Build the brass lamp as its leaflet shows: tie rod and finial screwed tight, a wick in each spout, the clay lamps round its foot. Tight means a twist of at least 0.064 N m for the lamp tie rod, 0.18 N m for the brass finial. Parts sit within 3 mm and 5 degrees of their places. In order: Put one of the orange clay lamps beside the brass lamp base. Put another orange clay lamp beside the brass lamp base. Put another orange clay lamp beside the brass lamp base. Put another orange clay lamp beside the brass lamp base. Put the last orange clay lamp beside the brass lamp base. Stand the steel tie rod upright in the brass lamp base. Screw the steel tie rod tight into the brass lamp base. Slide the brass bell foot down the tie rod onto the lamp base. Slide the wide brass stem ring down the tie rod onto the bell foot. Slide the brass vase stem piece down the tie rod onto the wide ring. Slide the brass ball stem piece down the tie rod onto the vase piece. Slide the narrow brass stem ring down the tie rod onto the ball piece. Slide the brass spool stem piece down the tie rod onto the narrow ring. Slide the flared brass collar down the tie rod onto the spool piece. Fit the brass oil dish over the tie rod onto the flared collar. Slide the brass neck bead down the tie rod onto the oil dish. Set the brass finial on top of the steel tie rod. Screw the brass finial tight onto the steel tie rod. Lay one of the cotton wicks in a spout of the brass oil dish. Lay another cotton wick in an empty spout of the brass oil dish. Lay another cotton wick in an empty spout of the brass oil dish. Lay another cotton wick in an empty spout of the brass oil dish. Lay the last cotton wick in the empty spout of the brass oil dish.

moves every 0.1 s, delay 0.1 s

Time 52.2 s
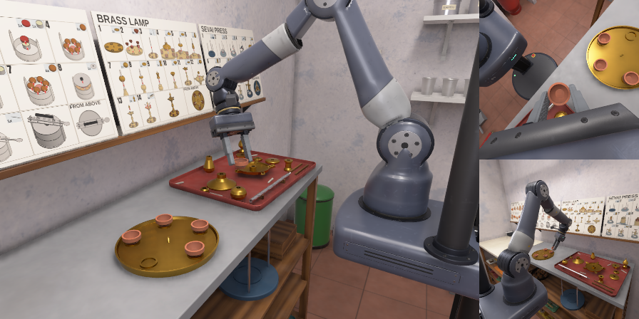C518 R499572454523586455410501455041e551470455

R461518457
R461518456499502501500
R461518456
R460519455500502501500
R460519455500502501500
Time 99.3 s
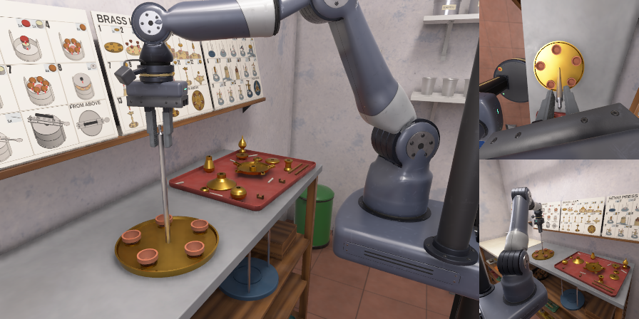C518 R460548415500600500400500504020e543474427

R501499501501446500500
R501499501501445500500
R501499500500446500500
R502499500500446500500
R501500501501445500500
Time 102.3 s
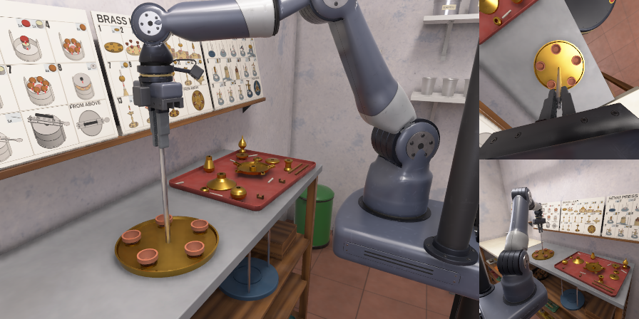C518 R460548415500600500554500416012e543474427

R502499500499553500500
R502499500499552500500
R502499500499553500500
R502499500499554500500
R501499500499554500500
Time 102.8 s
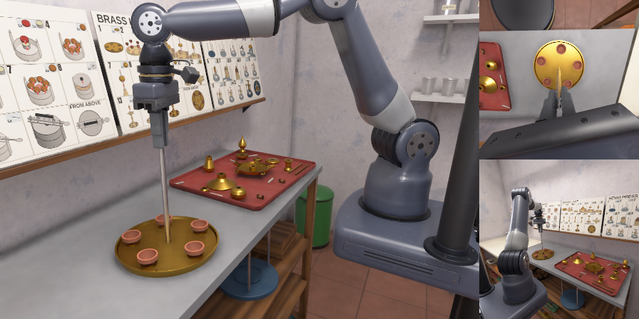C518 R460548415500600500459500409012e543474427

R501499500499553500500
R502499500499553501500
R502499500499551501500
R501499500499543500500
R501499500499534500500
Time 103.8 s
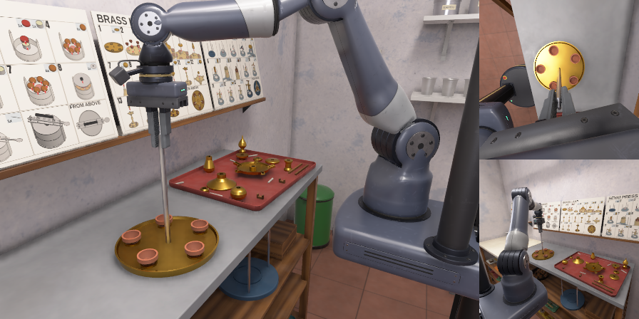C518 R460548415500600500408500540012e543474427

hold
hold
hold
hold
R501499500500500500518
hold
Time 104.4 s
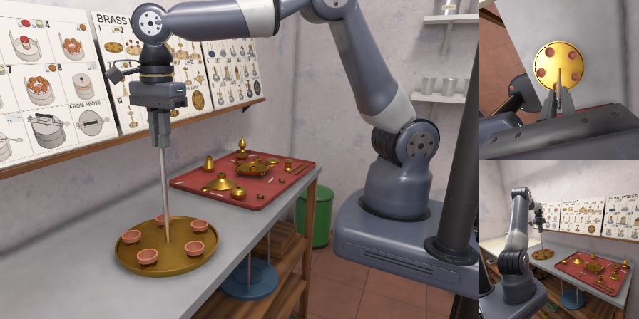C518 R460548415500600500413500549012e543474427

hold
R502499501
hold
hold
R501495501
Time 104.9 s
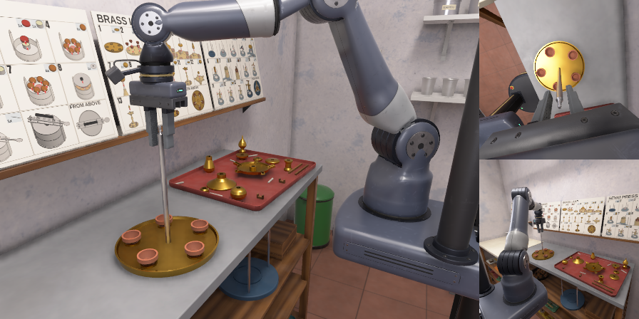C518 R460548415500600500413500549030e543474427

R501487500
R502478505499500501500
R505471512498500502500
R508479523495500503516
R511502534493499504500
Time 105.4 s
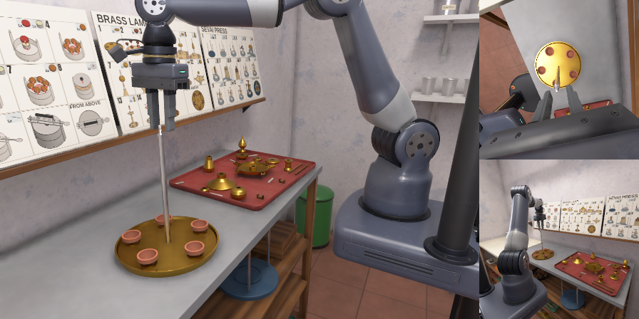C518 R461538419498600497413500549031e546472429

R513520543491499505500
R514527547490499505500
R515529548490498506500
R515529548490498506500
R515529550490499506500
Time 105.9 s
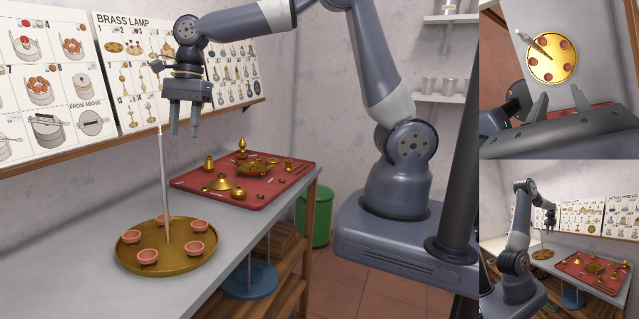C518 R468550442489597479412500547046e554467440

R515529550489499505500
R515528548490499505500
R514529548490499506500
R515529548490498505500
R515529548490498505500
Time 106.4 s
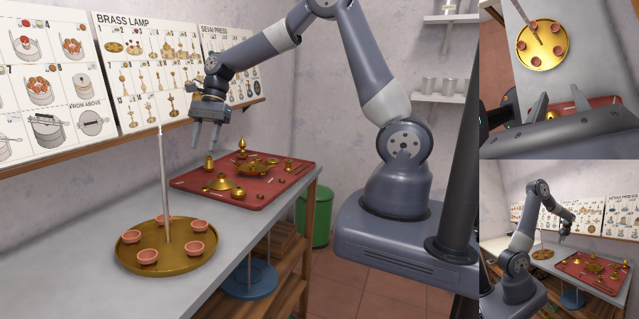C518 R476567469479589460411500545046e553470456

R515529550490499505500
R515528550490499505500
R515527547490499505500
R514527545490499505500
R512522537492499504500
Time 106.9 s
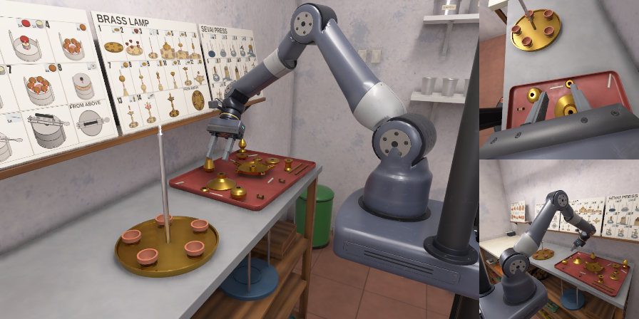C518 R483582495473577443410500543046e548483479

R509515526494499503500
R505507513
hold
hold
hold
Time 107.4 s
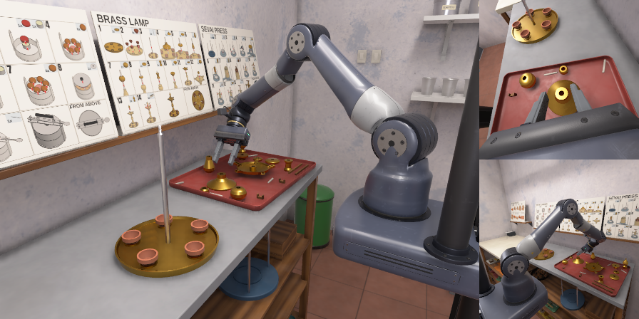C518 R486588505471572437409500542046e548494491

hold
hold
hold
R500499499
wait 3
R500504495
R498509492
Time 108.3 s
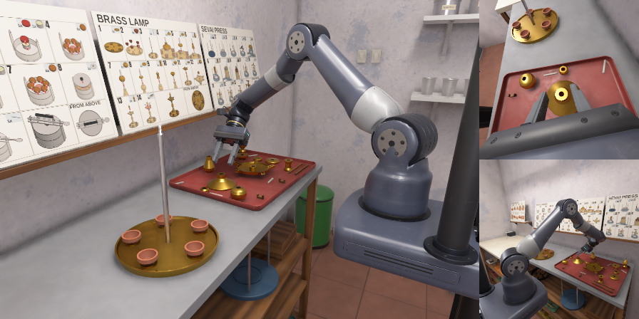C518 R486588505471572437409500542046e547494491

R498515493
R499518496
R500516498
R501512499
R501506499
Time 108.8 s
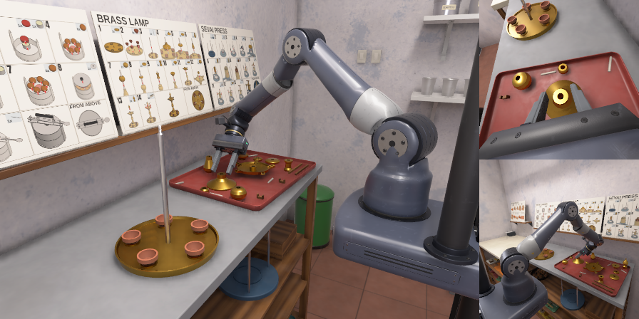C518 R485596502471572437409500542046e545498492

hold
hold
R501499500500501500460
R501499500500501500460
R501499500500500500460
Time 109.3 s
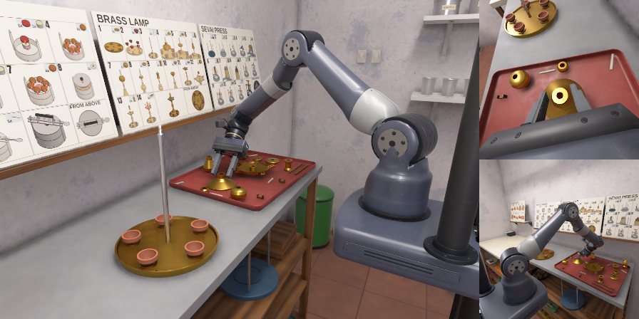C518 R485598502470572437410500543038e545498492

R501500499500500500466
hold
hold
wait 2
R500492499
R500483497
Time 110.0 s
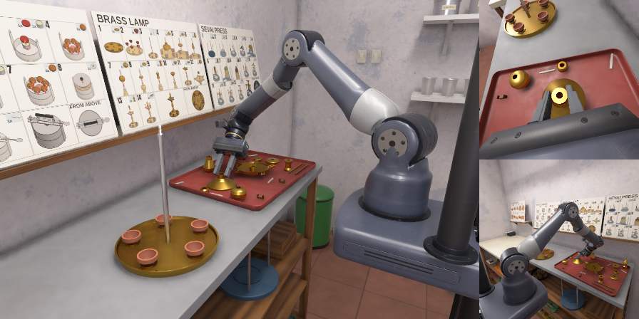C518 R485597502470572437410500543030e545497492

R499469491
R498459483
R495456472
R492458462
R491460457
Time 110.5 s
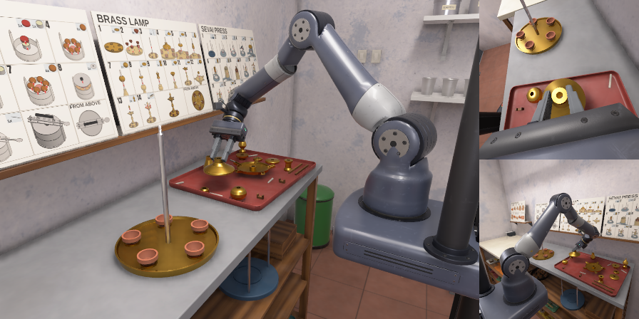C518 R482577490470572437410500543030e549483480

R492460457
R492461457
R491460456
R491460456
R492461458
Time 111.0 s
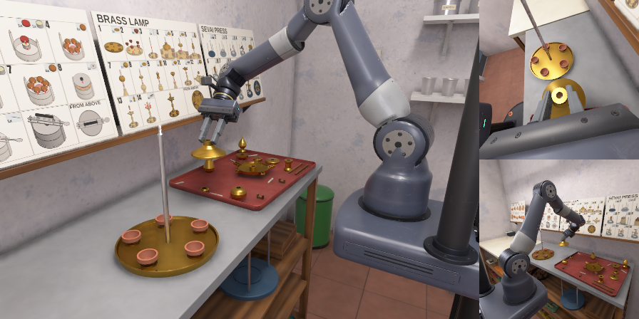C518 R477558468471572438410500543030e554472465

R492461457
R492459456
R492460457
R492461458
R493464461
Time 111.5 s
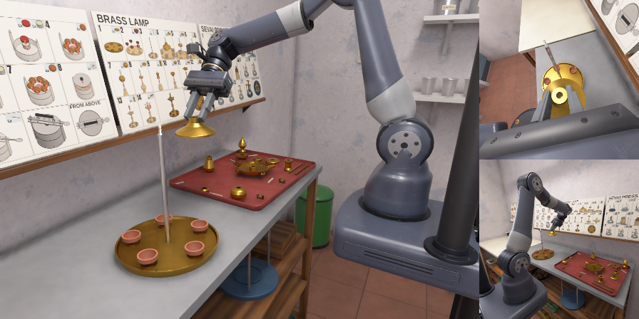C518 R472538445471573438410500543030e562464451

R494466464499499501500
R495474473
R497484484
R499491494
R501496499
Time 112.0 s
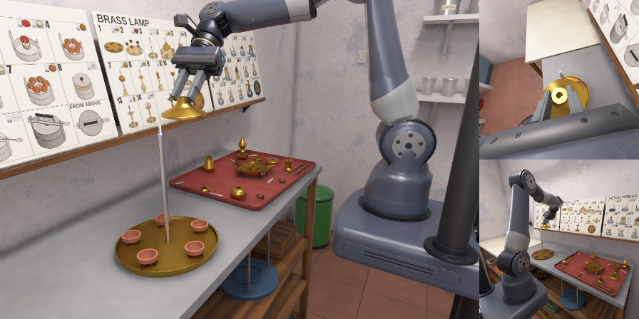C518 R469525430471572437409500542030e566462444

hold
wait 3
R502498502
hold
hold
hold
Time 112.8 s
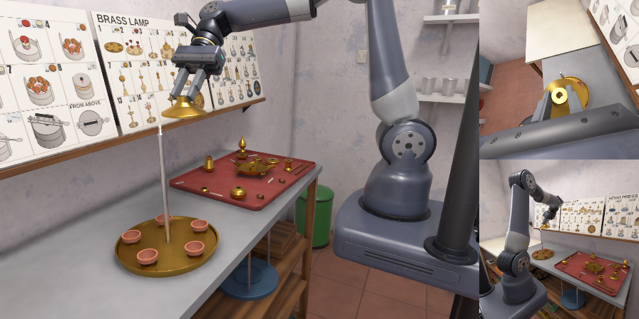C518 R469525430471572437409500542030e566462444

R497499493
R492499485
R485499474
R481499468
R483503470
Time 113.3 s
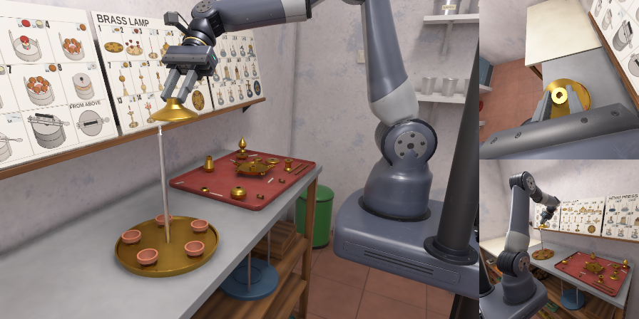C518 R464525421471572437409500542030e563463442

R489507479
R495513491
R499520498
R501531501
R502542501
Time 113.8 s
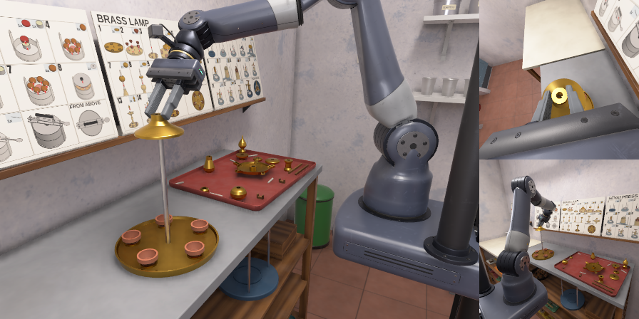C518 R459536414471572437409500542030e556466440

R501549501
R501554501
R501555501
R501555501
R501554501
